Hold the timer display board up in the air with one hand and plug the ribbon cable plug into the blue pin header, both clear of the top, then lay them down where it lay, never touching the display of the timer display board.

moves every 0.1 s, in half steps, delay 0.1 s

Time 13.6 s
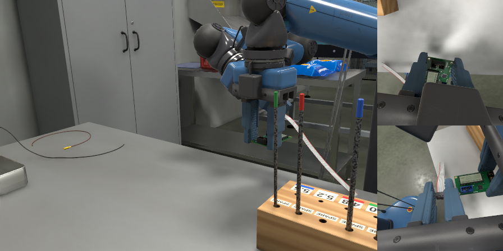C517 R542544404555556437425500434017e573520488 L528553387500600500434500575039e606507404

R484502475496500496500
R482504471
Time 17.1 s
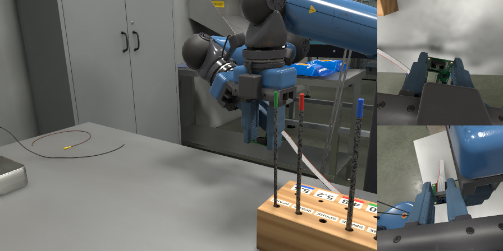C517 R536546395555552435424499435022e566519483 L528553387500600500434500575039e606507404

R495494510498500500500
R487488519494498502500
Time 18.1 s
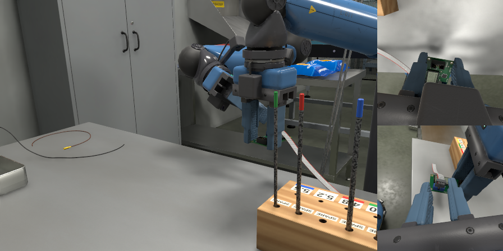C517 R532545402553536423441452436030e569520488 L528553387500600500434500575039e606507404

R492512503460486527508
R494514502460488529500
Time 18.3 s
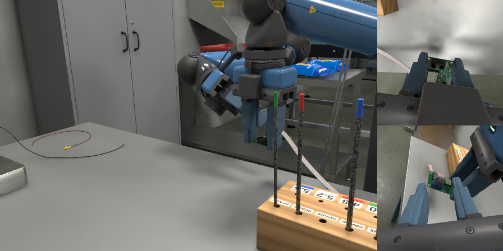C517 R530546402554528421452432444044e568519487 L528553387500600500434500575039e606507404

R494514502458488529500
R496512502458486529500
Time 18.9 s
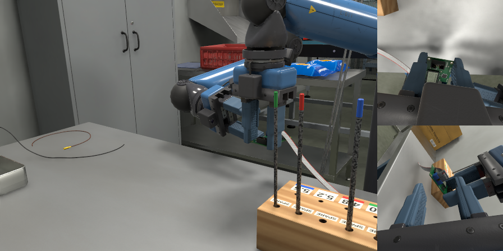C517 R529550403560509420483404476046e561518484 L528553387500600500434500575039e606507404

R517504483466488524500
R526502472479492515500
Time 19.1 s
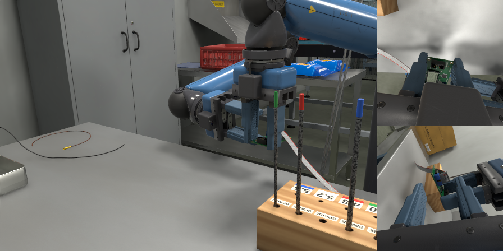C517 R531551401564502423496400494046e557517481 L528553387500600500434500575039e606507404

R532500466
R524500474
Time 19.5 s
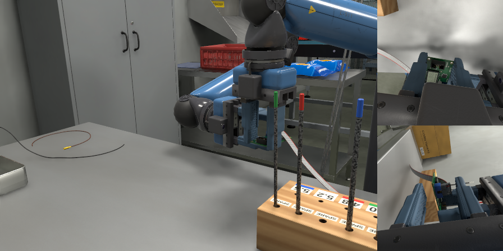C517 R536551395566500425501400500046e558517479 L528553387500600500434500575039e606507404

hold
hold
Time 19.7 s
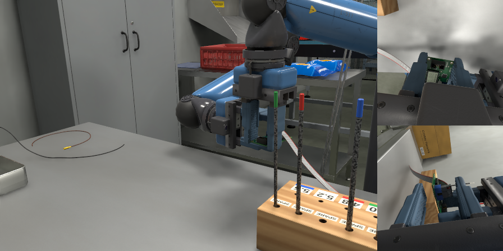C517 R537551394565500424501400500046e558517479 L528553387500600500434500575039e606507404

R500500500500500500460
R500500500500500500460
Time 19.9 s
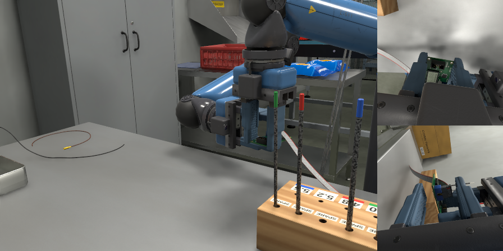C517 R536551394565500424501400500046e558517479 L528553387500600500434500575039e606507404

R502498500500500500460
hold
R500500502
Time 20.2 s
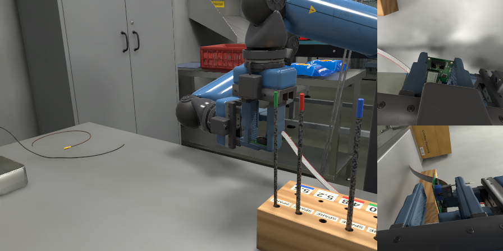C517 R537551394565501424501400500042e558517479 L528553387500600500434500575039e606507404

R500500502500500500466
hold
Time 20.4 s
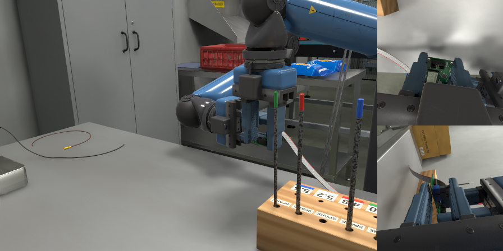C517 R537551395565501424501400500020e558517479 L528553387500600500434500575039e605507404

hold
hold
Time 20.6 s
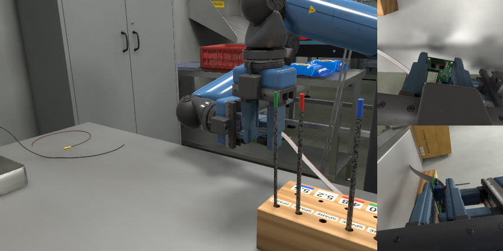C517 R537551395565500424501400500019e558517479 L528553387500600500434500575039e605507404

hold
hold
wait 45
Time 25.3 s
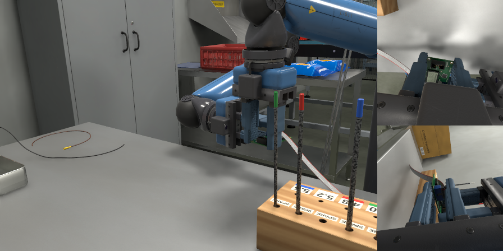C517 R537551395565500424501400500019e558517479 L528553387500600500434500575039e605507404

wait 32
R500500500500500500521
hold
hold
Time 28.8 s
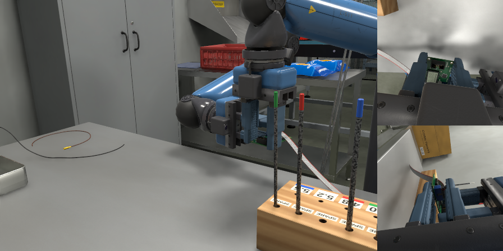C517 R536551395565500424501400500021e558517479 L528553387500600500434500575039e605507404

hold
hold
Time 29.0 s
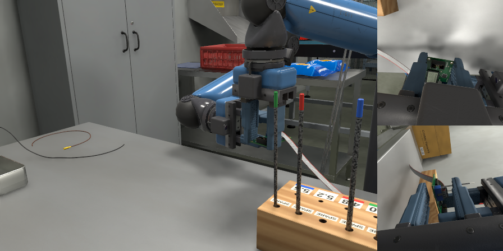C517 R536551395565500424501400500040e558517479 L528553387500600500434500575039e606507404

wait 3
R498498502
R491498511
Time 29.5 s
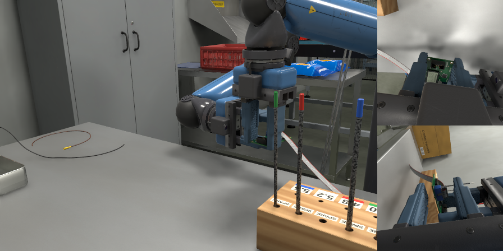C517 R536551395565500424501400500040e558517479 L528553387500600500434500575039e606507404

R478500526
R459498551 L498500500
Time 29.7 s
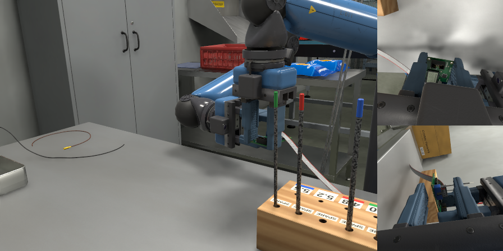C517 R535551396565501424501400500040e557516480 L528553387500600500434500575039e606507404

R452494565 L496502500500494500500
R474488556 L490506503500474500500
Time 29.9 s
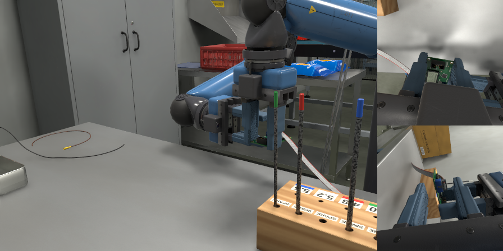C517 R530551403565500424501400500040e555516482 L528553387500600500433500575039e605507404

R501484542 L486510507500456500500
R516484533 L487512511500448500500
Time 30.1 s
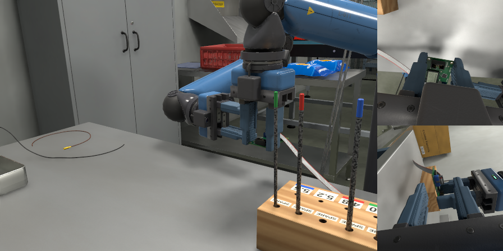C517 R528549408565501424501400500040e557517484 L527555387500600500424500565039e604506404

R520486531 L487512513500448500500
R522490529 L487512515500448500500
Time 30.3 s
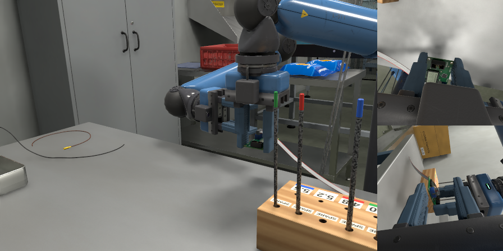C517 R530548412565501424501400500040e561518486 L525556388500600500413500549039e603505404

R520492525 L485514517500448500500
R517494521 L485516519500448500500
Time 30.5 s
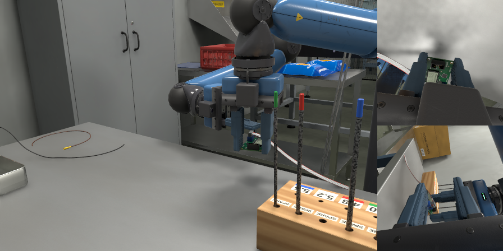C517 R532547415565501424501400500040e564519488 L524557390500600500405500531039e601504405

R515496519 L485516521500448502500
R513498517 L488516523500448502500
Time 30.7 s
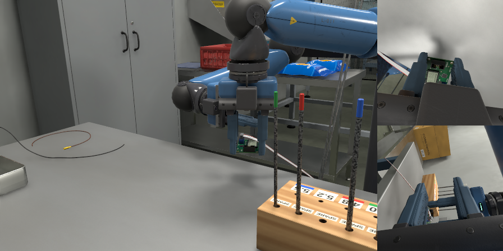C517 R534546417565501424501400500040e566519488 L522559392501600500401501516039e601504405

R513498515 L490516525502448500500
R511498509 L490516527502448500500
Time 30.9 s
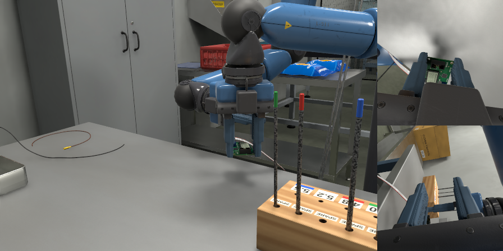C517 R535546419565501424501400500040e569520490 L521561395500600500400500491039e599503406

R508498505 L488518527500448500500
L488520527500446500500
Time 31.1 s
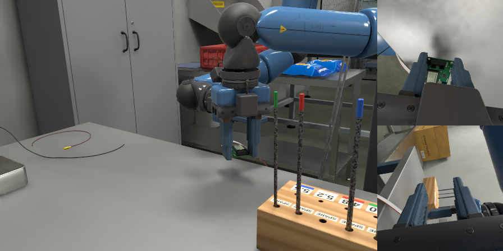C517 R536546420565501424501400500040e569520490 L520563397500600501403500476039e599503407

R502500500 L486524525500452500500
R498500494 L483530517500466500500
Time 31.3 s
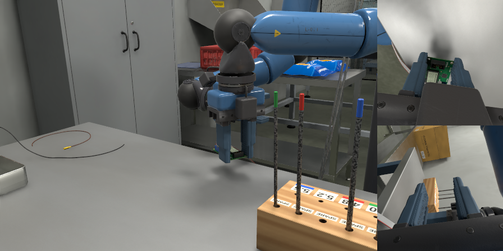C517 R537546420565501424501400500040e570520490 L518566401500600501412501453039e597501409

R495498490 L481532509500480500500
R495498490 L484528503500490502500
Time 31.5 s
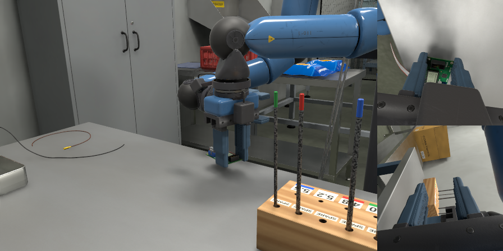C517 R536546419565500424501400500040e569520490 L516569402501600501418501443039e594499409

R498500494 L488520497
L496512496
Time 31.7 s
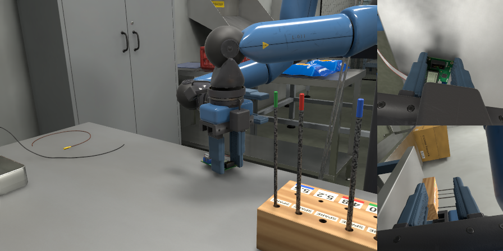C517 R536546419565500424501400500040e569520490 L515572403500600501419501441039e593498409

L500506500
hold
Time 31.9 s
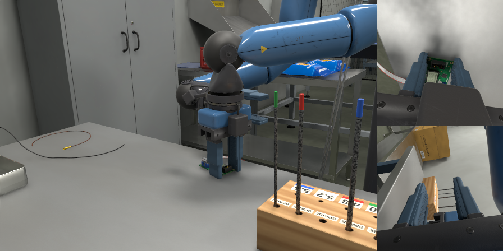C517 R536546418565500424501400500040e568520489 L514573402500600501419500441039e592497409

L502502500500500498517
hold
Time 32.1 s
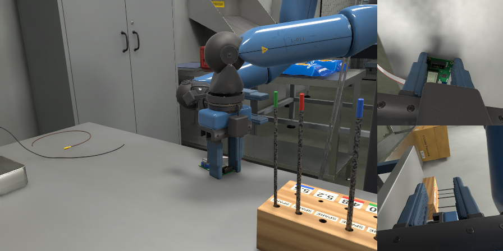C517 R536546418565501424501400500040e568520490 L514574402499600501419500441039e592497409

hold
hold
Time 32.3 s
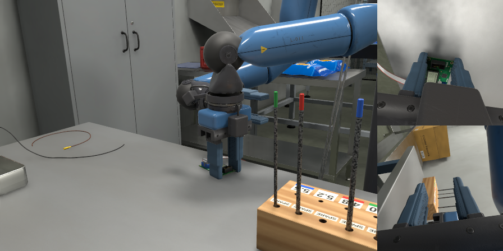C517 R536546418565500424501400500040e568520490 L514574402500600501419500441039e591497408

hold
hold
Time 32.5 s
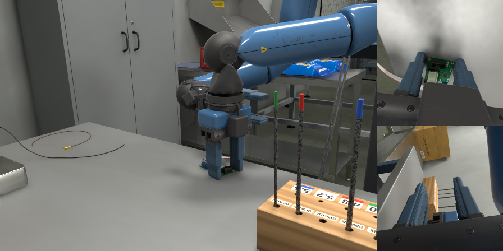C517 R536546418565501424501400500040e568520490 L514574402500600501419500441056e591497409

L500498500
L500492500
